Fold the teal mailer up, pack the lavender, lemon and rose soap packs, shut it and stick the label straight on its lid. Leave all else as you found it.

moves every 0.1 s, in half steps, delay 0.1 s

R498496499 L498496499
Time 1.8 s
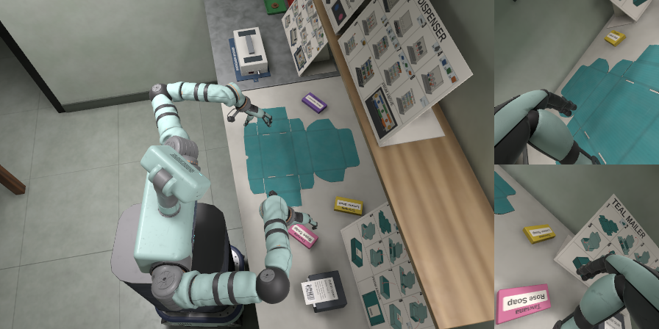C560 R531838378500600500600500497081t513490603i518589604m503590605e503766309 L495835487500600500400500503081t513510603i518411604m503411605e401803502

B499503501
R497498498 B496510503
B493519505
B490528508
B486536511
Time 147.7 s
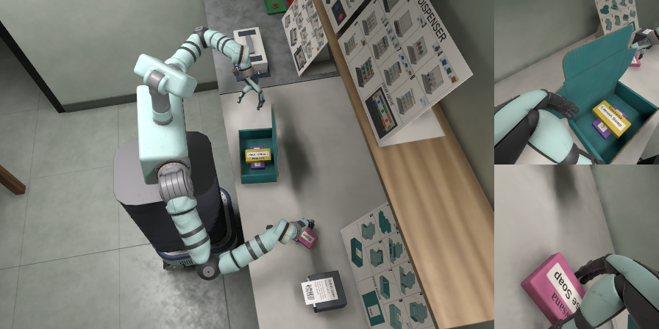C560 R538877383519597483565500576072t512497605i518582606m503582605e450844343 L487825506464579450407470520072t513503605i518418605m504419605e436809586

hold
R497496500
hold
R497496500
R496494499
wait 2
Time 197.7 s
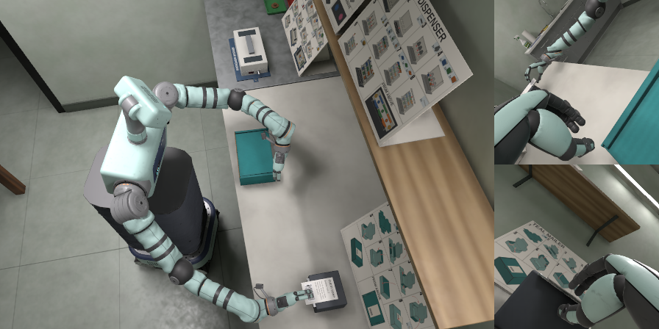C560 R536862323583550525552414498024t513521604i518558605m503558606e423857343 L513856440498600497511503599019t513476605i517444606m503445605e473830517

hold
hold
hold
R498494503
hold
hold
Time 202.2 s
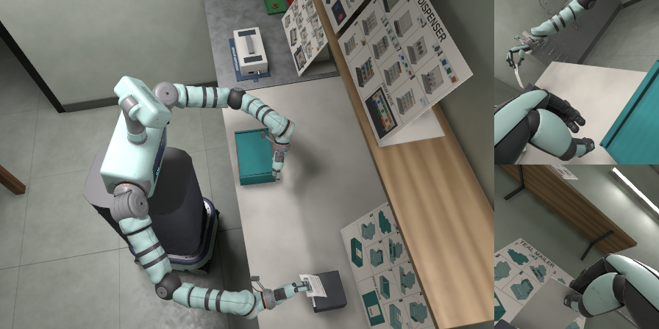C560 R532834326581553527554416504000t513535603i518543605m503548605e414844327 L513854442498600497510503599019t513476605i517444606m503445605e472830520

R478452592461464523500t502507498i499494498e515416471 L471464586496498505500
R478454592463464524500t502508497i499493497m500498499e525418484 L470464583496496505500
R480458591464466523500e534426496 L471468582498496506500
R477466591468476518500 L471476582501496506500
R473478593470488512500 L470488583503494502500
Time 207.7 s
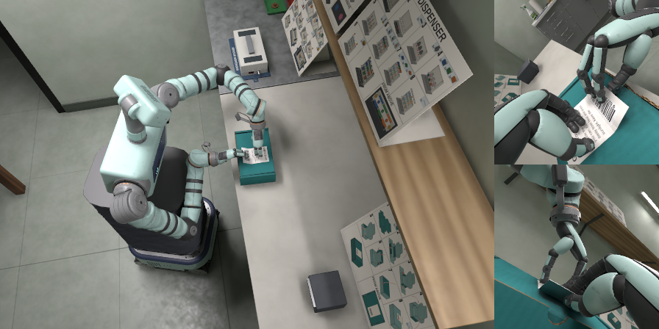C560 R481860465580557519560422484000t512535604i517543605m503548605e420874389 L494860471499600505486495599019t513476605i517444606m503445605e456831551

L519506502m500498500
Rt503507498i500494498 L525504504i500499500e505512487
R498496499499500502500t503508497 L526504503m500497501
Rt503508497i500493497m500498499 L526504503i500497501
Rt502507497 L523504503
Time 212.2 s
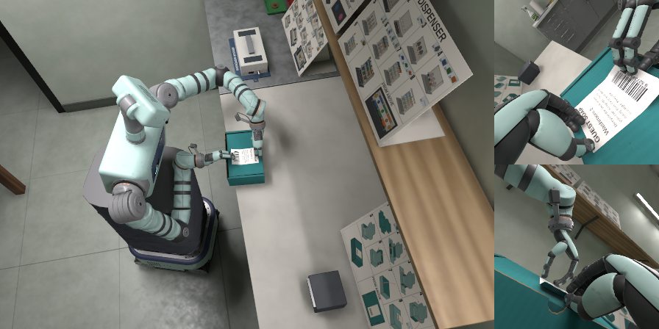C560 R466861464580557520560422483002t514536602i518550605m504550605e412878388 L494860470499600504487496599021t513477605i518443605m504444605e456832551

R500506503m500496498 L500506500m499498501
R498502503497496500500 L500508500
R496496502498492503500t496465501m500500499
R494492501498486506500t499487502i500497499m500501501e515492481 L500510503i499498501
R487492500495480509500t501501500i500494498m500501501e518490474
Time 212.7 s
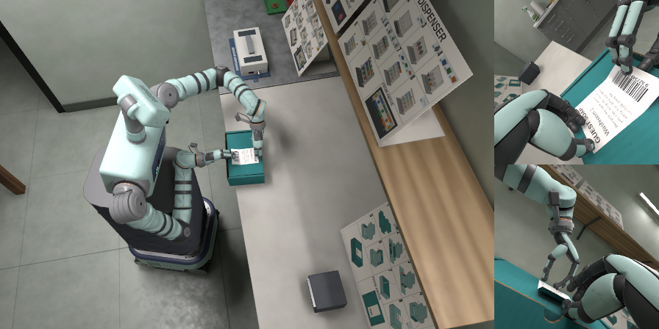C560 R467859464578559521562423485010t512527604i518552606m504546603e413878388 L494860470499600504487496599020t513477605i518444605m503445605e456832551

R481492498495476513500t502509498i499492498m500499501e515490468
R478492496495472516500t502510498i499496499m500502500 Lm500498500
R475494493495470516500t500500501i500505501m500505501
R471498495495470516500 Li500499500
R468504495495472516500m500504501 Lm501500500
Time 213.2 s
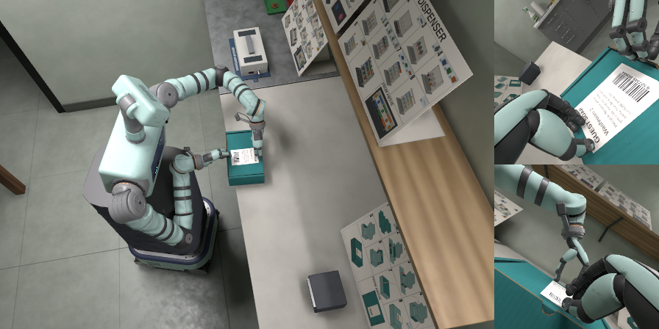C560 R461857464562570535573432505005t513530603i517547604m504549604e417876380 L494860470499600504487496599021t513477605i518444606m503443606e455832551

R471506495496478515500 Lm500501500
R482502496498488509500e508494481 Lm500501500
Re509494492
R499500502 Lm500501500
hold
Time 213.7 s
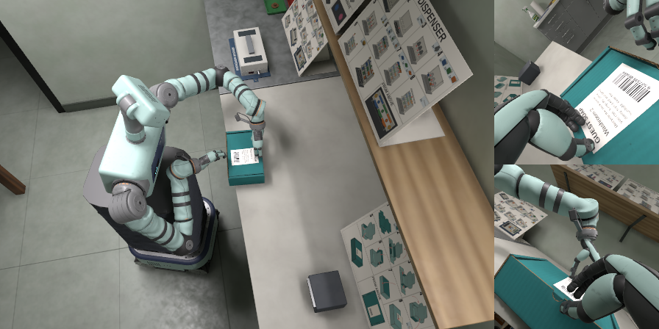C560 R455859463549576542578440519014t513526605i518552605m504553605e418874374 L494860470499600504487496599020t513477605i518444605m503443605e455832551

R499502502 L500508503i499499500
R497514508 L502502501m500501500
R492526514 L502496501m500501500
R488530516 L502490501
R487530513 L500486500i500500501
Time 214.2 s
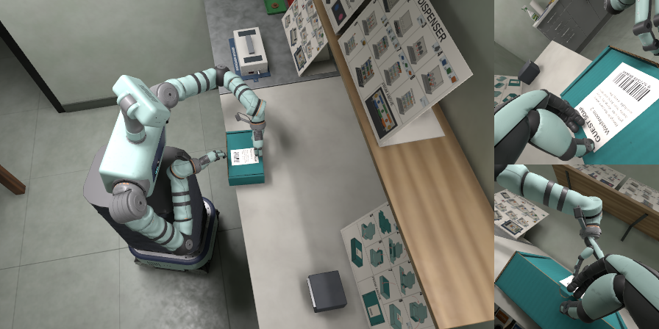C560 R455862465549577542578440519014t513526605i518552605m504553605e417875374 L494860470499600504486495599020t513477605i517443605m503445605e455831551

R491528508 L503490500501502498500i501501500
R498526506 L506496499501504498500m500499500
R505522504e512494491 L508500499502504501500
R510518500e516492490 L510500500
R514512498e512494491 L506500499500502500500
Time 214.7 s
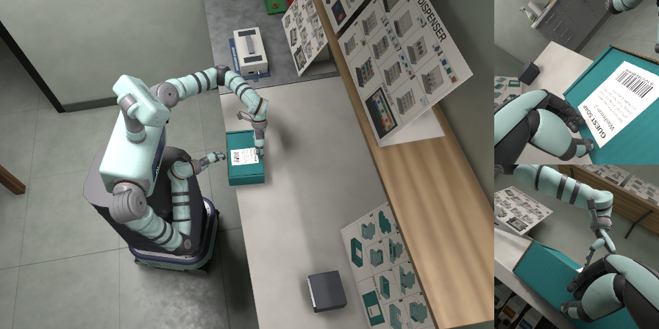C560 R454870468549576542578440519014t513526605i518552605m504553605e416875374 L496858471499600505489495599020t513477605i518444605m503444605e457830550

R516506500
R520500500
R524498501
R527498501
R528498499
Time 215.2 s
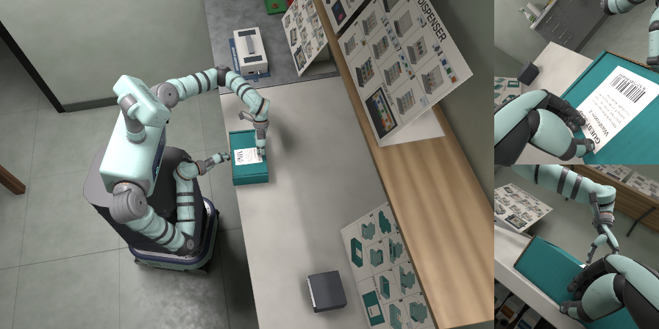C560 R459872468549577542578440519013t513526605i518552605m504552605e419874373 L497858471499600505490495599020t513477605i518444605m503444605e457830550

R528498499
R529498502e524484496
R529498502
R526498500m499502500
R514496498
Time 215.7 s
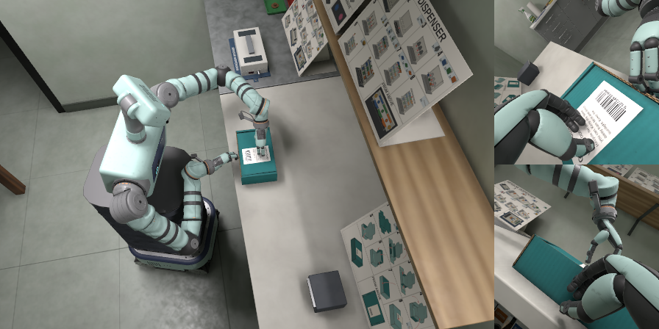C560 R468872469549577542578440519013t513526605i518552605m504552605e424870373 L497858471499600505490495599020t513477605i518444605m503444605e457830550

Rm499502501
Rm500502501
hold
hold
L500502500501496498500
L499506502501492498500
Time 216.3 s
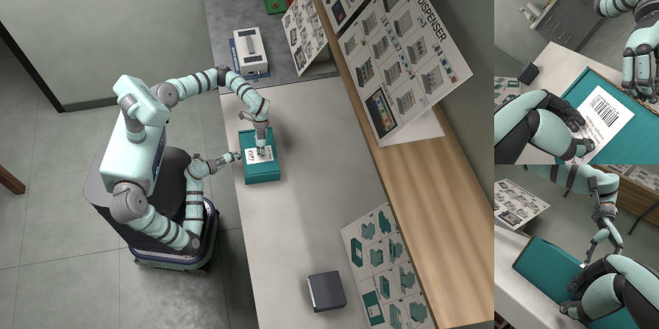C560 R470872469549577542578440519014t513526605i518552605m503553605e425870373 L497859471499600505489495599020t513477605i518444605m503444605e457830550

L499506502500492500500
L497506500500494500500
L487504497
R498498499 L475504496
L471504495
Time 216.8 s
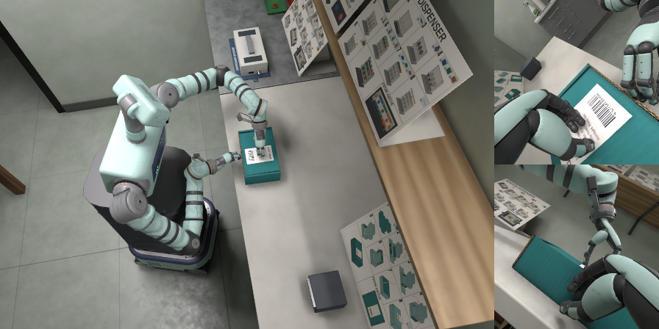C560 R470872469549577542578440519014t513526605i518552605m503553605e425870373 L496860471500600505484495598019t513477605i518445605m503445605e456831551

L470502497
L470502497m500499501
Rm501501500 L471502495i500498501
L471502495
L470502497i500497501
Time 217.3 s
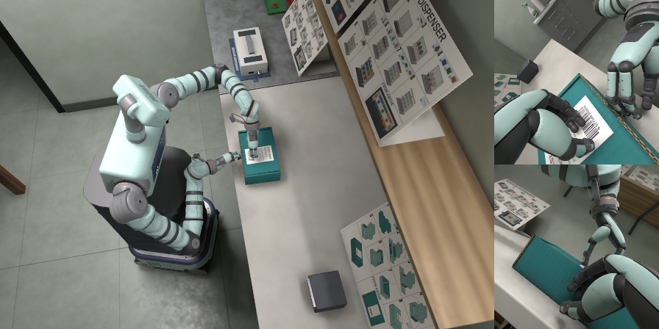C560 R470872469549577542578440519014t513526605i518552605m504553605e425870373 L488860470500600505483495598019t513477605i517446605m503444605e454831553

L470504497
L472502496
Rm500500501 L482502496
Rm499500501
Li501498501
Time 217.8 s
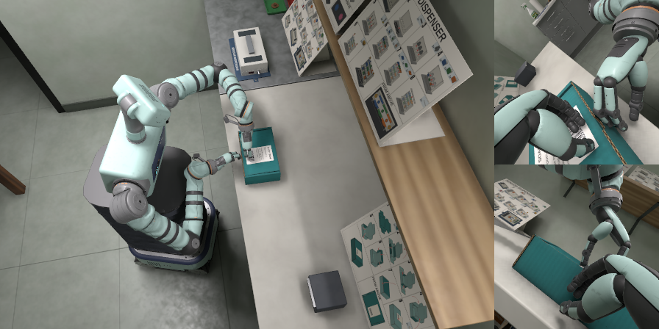C560 R470872469549577542578440519014t513526605i518552605m504553606e425870373 L483860470500600505484495599020t513477605i517445605m503445605e452830555

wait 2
R487484495t500498499i500503500m500503499 L497490500t500503500i501495500m500496501
R474468487t500492499i500509500m500509499 L498476503t500508500i501488500m501490501
R478454480t500487499i500513500m500513499e500498490 L498462509t500512500i500487499m500488500e503482505
R487442472t500489500m500510500e508492486 L496454518i499492499e499476512
R497434462e511490483 L495450532m500496499
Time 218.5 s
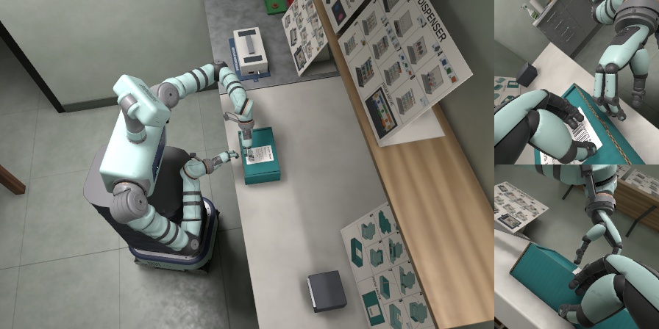C560 R466866467548577542578440519028t512520604i518560605m503561605e424870372 L483856471499600506484494599035t513483605i519435606m504436606e452828556

R506432457e513486477 L497448546
R519440446e518478464 L497448559i500501501
R529448437e519468446 L495450568
R537454430 L494452572i500501500
R544456425 L495452575
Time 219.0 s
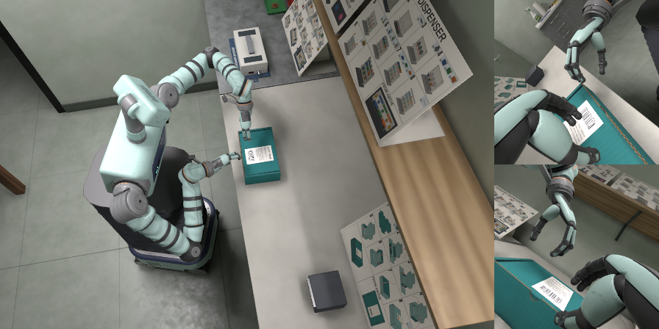C560 R470850453548577542578440520040t512513604i518566605m503566605e428865364 L482843485500600505484495599044t513489605i518432606m504432605e444816566

R546458425 L495454575
R546458425e505438420 L494456569
R544460425e497432419 L495472542
R540462430e490440431 L497490513
R525476456
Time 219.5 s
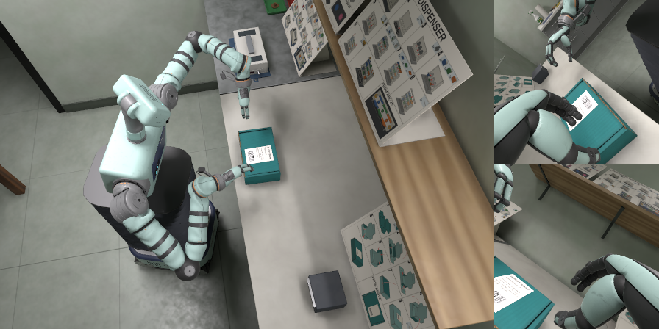C560 R483839433548577542578440520040t512513604i518566605m503566605e429849342 L481832503500600505484495599044t513489605i518433605m504432605e430803574

R510490485
hold
hold
hold
hold
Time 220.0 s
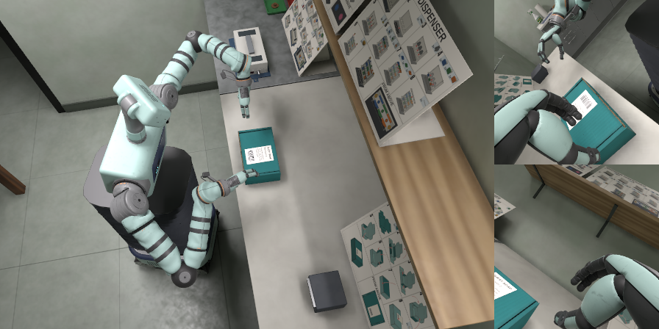C560 R487836427548577542578440519040t512513604i518566605m503566605e428845337 L481832503499600506484494599044t513489605i518433605m504432605e430802574

hold
hold
hold
hold
hold
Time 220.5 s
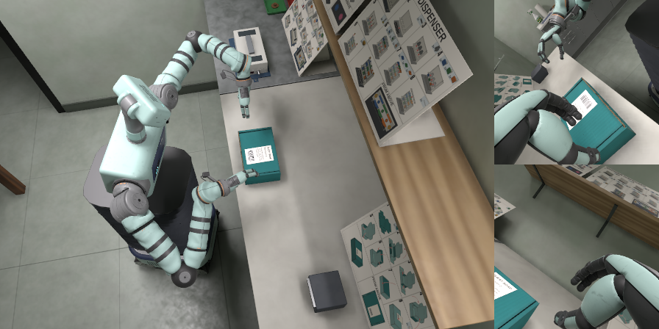C560 R487836427549577542578440519040t512513604i518566605m503566605e428845337 L481832503499600506484494599044t513489605i518433605m504432605e430802574

hold
hold
hold
hold
hold
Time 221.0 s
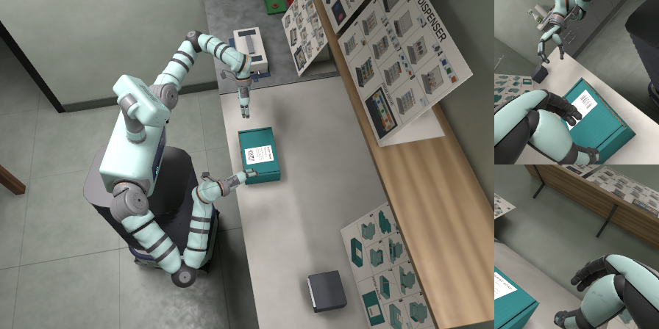C560 R487836427549577542578440519040t512513604i518566605m503566605e428845337 L481832503499600506484494599044t513489605i518433605m504432605e430802574

done
